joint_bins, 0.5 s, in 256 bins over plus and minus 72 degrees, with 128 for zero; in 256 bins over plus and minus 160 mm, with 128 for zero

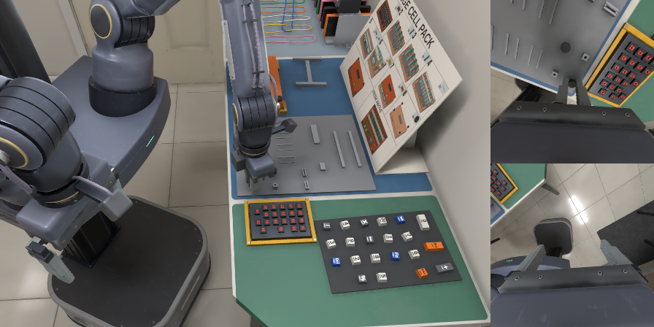R joints -20 -4 -16 117 -23 70 12, 327 -263 277, 0 0 -100, 0 -100 0, 110. L joints -13 50 3 107 -41 35 99, 428 82 35, 0 0 -100, 74 -67 0, 14. Torso joints 542. Base. Camera 629 -432 777, -25 58 -77, 92 40 1

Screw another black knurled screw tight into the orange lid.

128 128 128 128 128 128 128 255 129 107 118 139 143 130 152 0 128 128 128 128
